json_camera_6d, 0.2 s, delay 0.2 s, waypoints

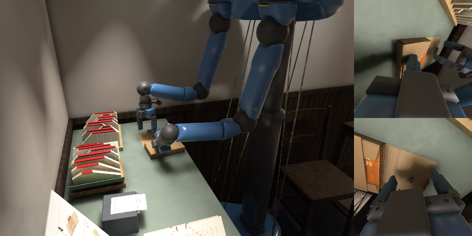R -160 62 1406, 3 94 33, -78 -18 60, 94. L -92 142 1240, -28 36 89, -27 -92 29, 0. Base. Camera 680, -1 -91 -41
{"right": {"position": [-0.160, 0.062, 1.406], "rotation": [-0.624, 0.276, -0.731, -0.781, -0.179, 0.598], "gripper": 0.094}, "left": {"position": [-0.092, 0.142, 1.240], "rotation": [-0.923, 0.159, -0.351, -0.269, -0.918, 0.290], "gripper": 0.000}, "base": [0.000, 0.000, 0.000]}

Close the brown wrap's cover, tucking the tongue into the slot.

{"right": {"position": [-0.166, 0.064, 1.411], "rotation": [-0.739, 0.250, -0.626, -0.673, -0.225, 0.704], "gripper": 0.094}, "left": {"position": [-0.090, 0.148, 1.244], "rotation": [-0.922, 0.171, -0.347, -0.283, -0.910, 0.304], "gripper": 0.000}, "base": [0.000, 0.000, 0.000]}
